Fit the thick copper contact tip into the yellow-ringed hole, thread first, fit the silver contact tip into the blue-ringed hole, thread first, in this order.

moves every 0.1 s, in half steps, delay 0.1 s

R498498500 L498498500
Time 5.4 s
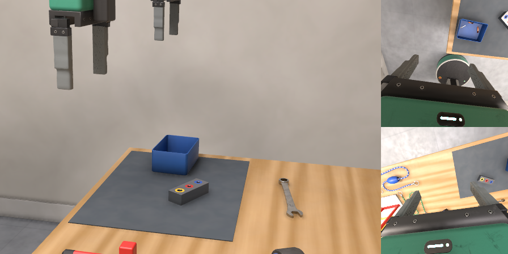C517 R470541444499600500522500598110e390497395 L492538564501600500477500403110e439496640

R500498506500506500500 L502498500494504502500
R503498514498514500500 L508498499487510507500
R510498531498530498500 L520510496473520514500
R518498552496548498460 L535524493454532518460
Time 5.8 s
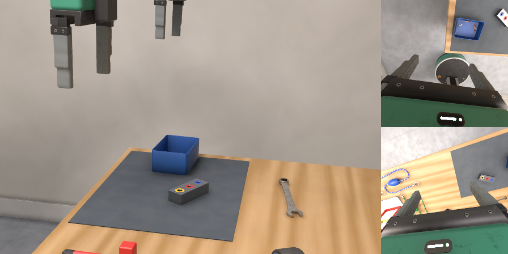C517 R471541448500600499533501594110e393496398 L495538563494599490470489405110e439499640

R526504572496566496460 L545554494442538519460
R535510591496584494460 L549582494436540519460
R538522601497596492460 L545602492437536515460e516596469
R540536605495600490460 L539608491439530509473e517590459
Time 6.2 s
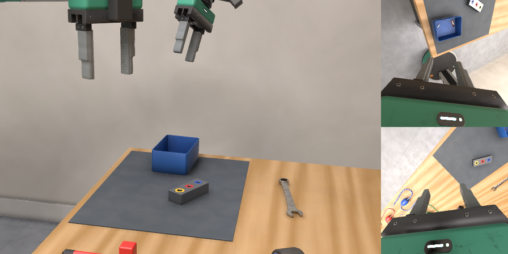C517 R478544466502600495581501559044e404495410 L505554561472584453451445432030e442516638

R538554603497602488471 L527592492454522504500
R538566603499602486500 L514564495470514500500
R538574603499604486500e556530603 L504532494484508499500
R538580605499602484500e551536610 L500510496494502500500
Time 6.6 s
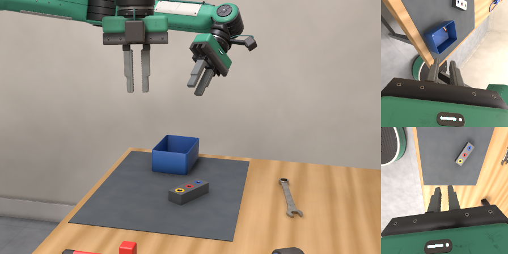C517 R487558489504599489599494487015e416499430 L510569560463568437445429455022e443528631

R538582603499602482500e545544616
R538582603502602480500e538548623 L496498498
R538578597502594480500
R533574589502586480500
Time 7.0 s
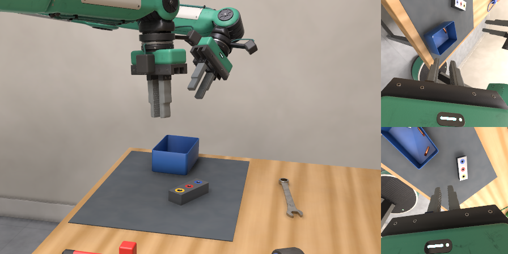C517 R496575511507598484563483424015e424508456 L510570560463568436445429456022e443529631

R526566572501572482500
R520552556503556486500
R515536537503540488500
R508522523501526492500
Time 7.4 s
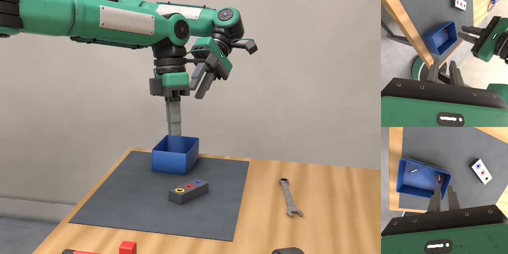C517 R501587525510598481523480405015e425517475 L510570560464568437445429455022e443529631

R503510510500514496500
hold
hold
R496498498
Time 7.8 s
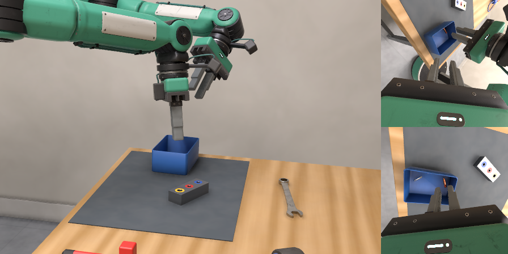C517 R502589526510598481516479404015e425518478 L510570560464568437445429455022e443529631

hold
hold
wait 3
R494496496 L494494498
hold
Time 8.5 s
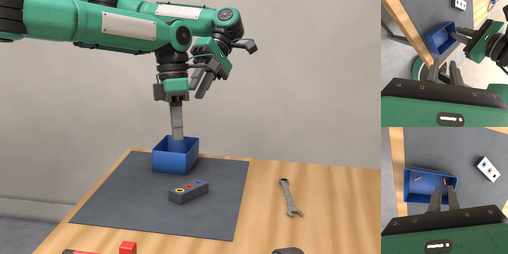C517 R502589526510598481516479404015e425518477 L510569560463568437445429455022e443529631

hold
R496496498
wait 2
R498504498502500500500
R500512496506500500500
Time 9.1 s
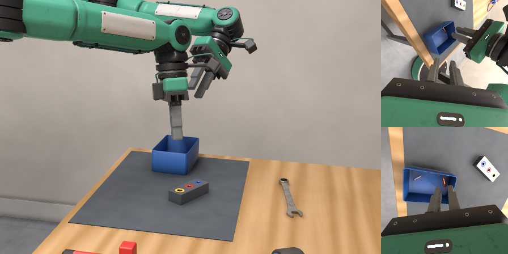C517 R502589526510598481517479404015e425518477 L510569560463568437445429455022e443529632

R502526494508502501500
R505538492506502500500
R502544494504500500500
R501540492
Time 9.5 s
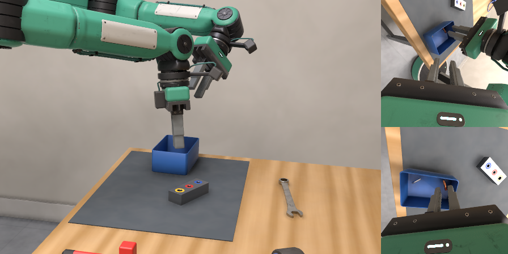C517 R503596525509598485516484403015e425523477 L510569560464568437445429455022e443529632

R500532494
R498524494
R498516496
R498510496
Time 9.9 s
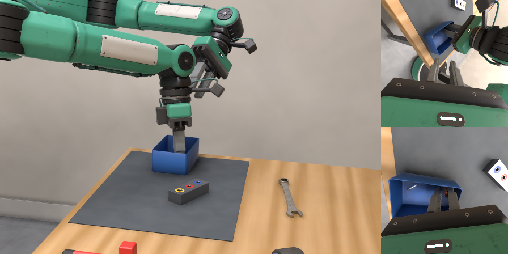C517 R503603524509599486516484403015e424527479 L510569560463568437445429455022e443529632

hold
hold
hold
R494498504506500502500
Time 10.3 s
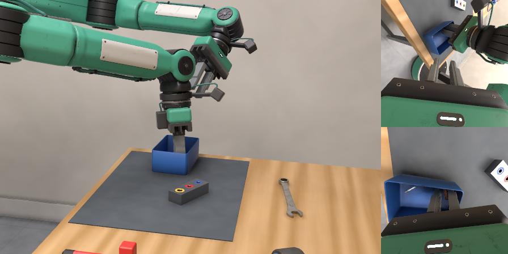C517 R504604524509599486516484403015e424527479 L510569560463568437445429455022e443529632

R489500509514500505500
R487500513518500505500
R485500513519500508500
R479500508513500507500
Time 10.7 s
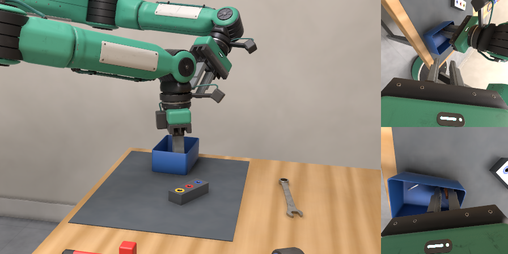C517 R502604527506600495516494402015e424528476 L510569560463568437445429455022e443529632

R474500500507500507500
R474496498502500506500
R478496494
R486498497500500502500
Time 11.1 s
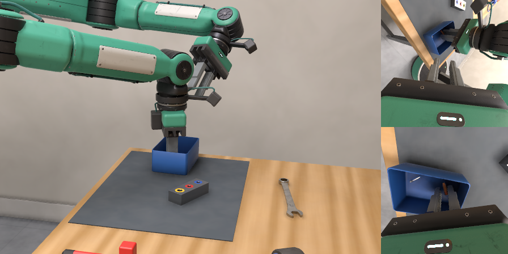C517 R498604527501600500516500401015e424529471 L510569560463568437445429455022e443529632

R492502497
hold
hold
R498496498500500500485
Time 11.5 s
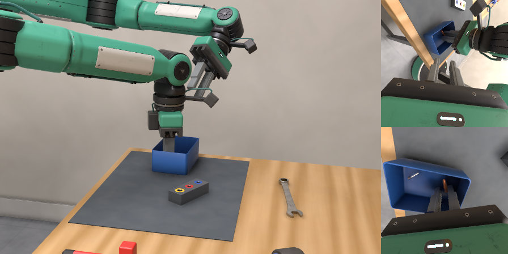C517 R497605527500600500516500401015e424529471 L510569560463568437445429455022e443529632

hold
hold
hold
hold
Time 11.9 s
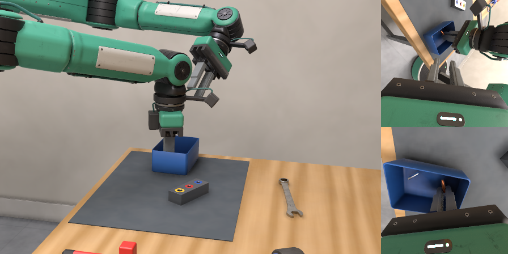C517 R497605527500600500516500401007e424529471 L510569560463568437445429455022e443529632

R496498498
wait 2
R496484498
R496466498 L496496496
R498442500 L497496484
R496428498502500498500 L497498468
